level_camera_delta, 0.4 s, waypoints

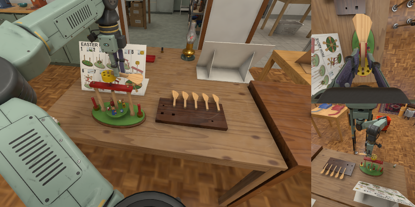R -154 304 511, 0 100 0, -19 0 -98, 22. Base. Camera 592, 0 69 72, 100 0 0

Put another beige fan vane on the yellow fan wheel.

R502481502500501500500 B500500500
